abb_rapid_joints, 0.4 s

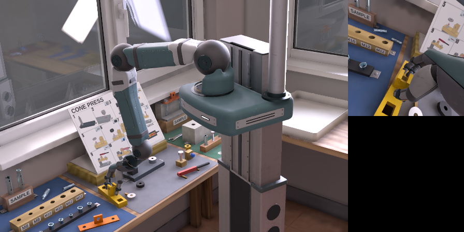R joints 58 89 104 -54 31, 312 -353 46, 33 5 -94, 13 -99 0, 42, tips 15 18 124, 24 75 125, 6 75 125. Torso joints 882. Base. Camera 882 1265 1070, -43 -81 -39, -87 49 -5
MoveAbsJ [58.5,89.0,104.1,-54.1,30.6], vmax, fine, tool0;
g_MoveTo 42.0;
Set_thumb [14.9,18.3,124.4];
Set_index [23.7,75.2,125.4];
Set_middle [6.2,75.3,124.9];
Set_torso [882.0];
Set_base [0.0,0.0,0.0];

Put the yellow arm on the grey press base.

MoveAbsJ [58.5,89.1,104.1,-54.1,30.5], vmax, fine, tool0;
g_MoveTo 32.1;
Set_thumb [14.9,23.3,124.4];
Set_index [23.7,70.2,125.4];
Set_middle [6.2,71.3,124.9];
Set_base [0.1,0.0,0.0];
